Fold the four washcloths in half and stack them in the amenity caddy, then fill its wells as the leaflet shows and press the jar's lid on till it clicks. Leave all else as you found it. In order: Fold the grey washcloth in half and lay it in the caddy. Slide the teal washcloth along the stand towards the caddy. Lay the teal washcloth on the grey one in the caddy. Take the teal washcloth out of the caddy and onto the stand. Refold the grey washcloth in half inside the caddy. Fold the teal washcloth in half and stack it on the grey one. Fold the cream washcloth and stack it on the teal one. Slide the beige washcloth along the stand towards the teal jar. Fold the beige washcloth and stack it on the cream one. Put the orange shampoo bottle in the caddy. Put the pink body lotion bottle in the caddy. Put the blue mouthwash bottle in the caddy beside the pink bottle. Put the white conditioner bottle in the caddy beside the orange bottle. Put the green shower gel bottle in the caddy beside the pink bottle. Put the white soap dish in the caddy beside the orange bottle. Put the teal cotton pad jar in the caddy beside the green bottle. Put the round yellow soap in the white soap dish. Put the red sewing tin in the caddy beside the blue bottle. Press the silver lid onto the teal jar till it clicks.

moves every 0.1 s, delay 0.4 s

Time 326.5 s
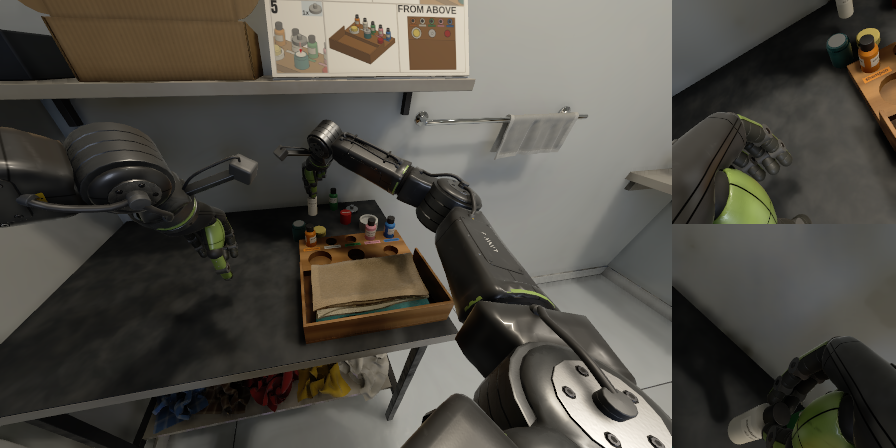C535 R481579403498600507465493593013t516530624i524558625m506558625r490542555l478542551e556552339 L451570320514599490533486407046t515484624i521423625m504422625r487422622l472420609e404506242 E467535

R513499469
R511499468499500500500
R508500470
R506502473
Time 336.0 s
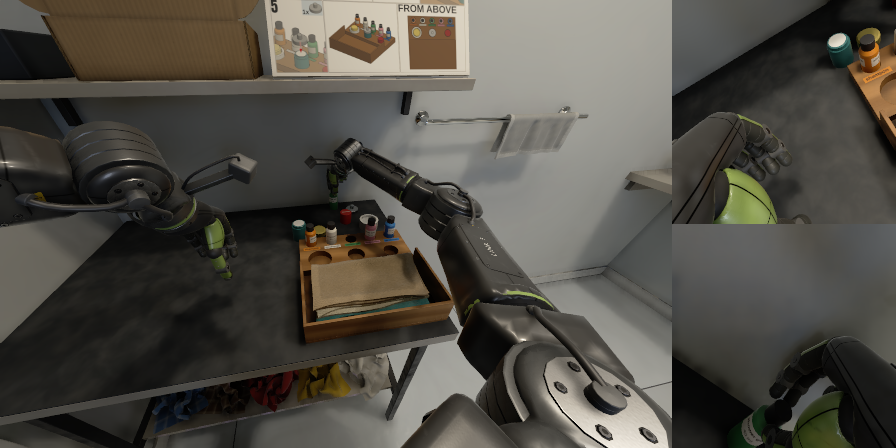C535 R494589429495598519478480596021t515529624i524565625m506566625r490540566l478539560e553558340 L451570320514599490533486407046t515484624i521423625m504422625r487422622l472420609e404506242 E467535

Rt501508498i499498499m500498499r500500499l500500499
Rt501515496i499497498m500497498r500500497l501500497
Rt501516495i498494497m500495497
Rm500494497r500500497
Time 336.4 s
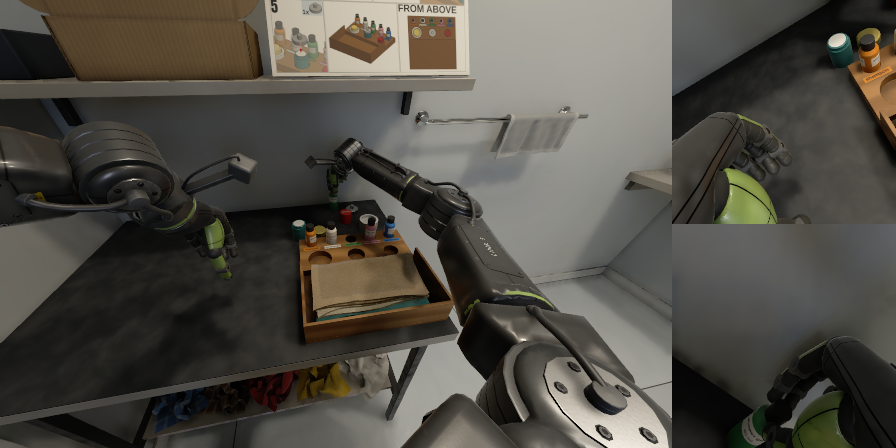C535 R494589429495598519478480596016t515529625i524559626m506560626r490540566l478539560e553557340 L451570321514599490533486407046t515484624i521423625m504422625r487422622l472420609e404506242 E467535

Ri499492498m500493497r500500497l501501497
Ri499492498
Rr500500497
Rr500500497l500500498
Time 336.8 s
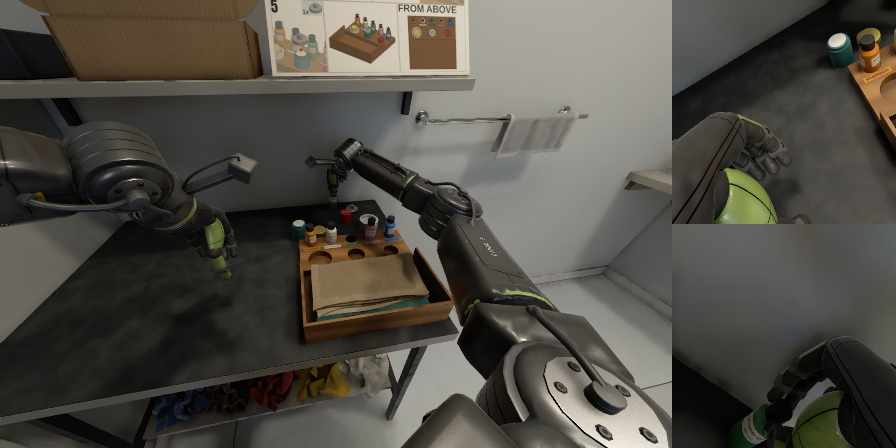C535 R494589429495598519478480596013t515532624i524560625m506561625r490540563l479539557e553558340 L451570320514599490533486407046t515484624i521423625m504422625r487422622l472420609e404506242 E467535

hold
Rt502514496r500501498l500500498
hold
R500498499
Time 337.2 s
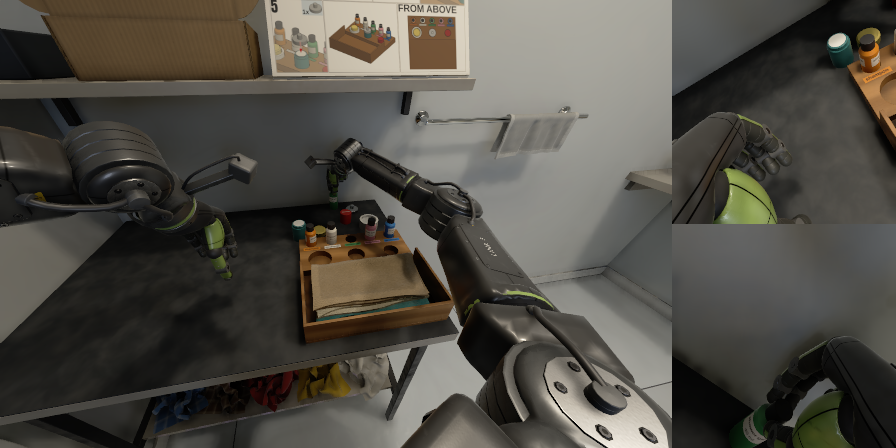C535 R494589429495598519478480596013t515532624i524560626m506561625r490540560l479540554e553558340 L451570320514599490533486407046t515484624i521423625m504422625r487422622l472420609e404506242 E467535

Rr499501499l500501499
hold
hold
R499490499500500499500r500501499l500501499
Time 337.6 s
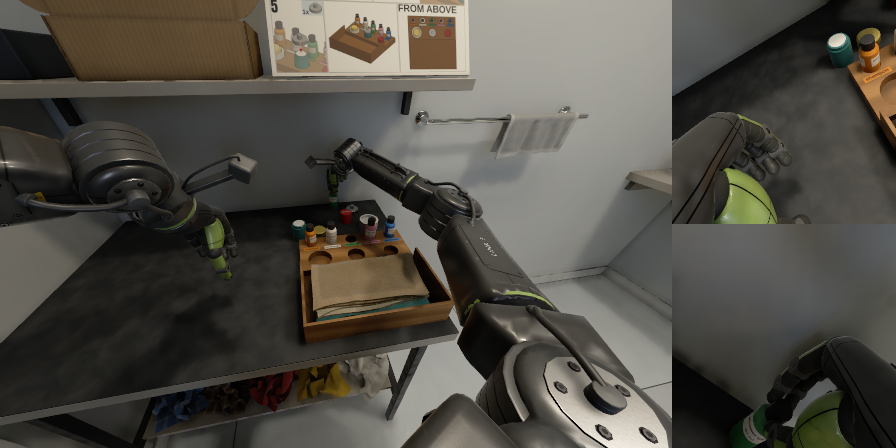C535 R494589429495598519478480596013t515532624i524560626m506561625r490541557l479541552e553558340 L451570320514599490533486407046t515484624i521423625m504422625r487422622l472420609e404506242 E467535

R499483498
R497480491
R496482483500499499500
R496485474
R496489467500498500500
R497493466
